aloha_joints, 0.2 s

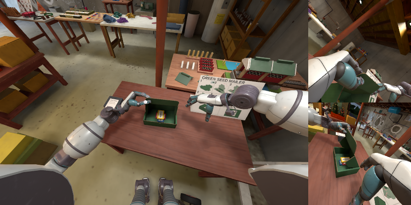R joints 53 82 -67 129 73 -37 8, 454 -272 189, -8 11 -99, 75 66 1, 119, tips 21 -14 152, 30 130 154, 5 130 154. L joints 10 40 -27 113 133 -24 -16, 510 36 236, -10 -100 -2, -98 10 -19, 0, tips 22 -47 153, 31 -64 154, 7 -63 154. Torso joints 555. Base. Head 0 54. Camera 119 0 745, 59 0 -81, 0 -100 0
[0.179, 0.692, -0.470, 1.977, 2.329, -0.424, -0.286, 0.00, 0.022, -0.047, 0.153, 0.031, -0.064, 0.154, 0.007, -0.063, 0.154, 0.922, 1.439, -1.167, 2.257, 1.277, -0.650, 0.137, 1.00, 0.021, -0.014, 0.152, 0.030, 0.130, 0.154, 0.005, 0.130, 0.154, 0.555, 0.000, 0.000, 0.000, 0.000, 0.942]

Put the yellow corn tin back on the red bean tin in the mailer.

[0.137, 0.634, -0.414, 1.958, 2.332, -0.492, -0.377, 0.00, 0.025, -0.082, 0.137, 0.028, -0.041, 0.142, 0.007, -0.052, 0.148, 0.922, 1.408, -1.149, 2.277, 1.135, -0.670, 0.344, 0.97, 0.021, -0.006, 0.153, 0.030, 0.127, 0.154, 0.005, 0.127, 0.154, 0.554, 0.000, 0.000, 0.000, 0.000, 0.942]
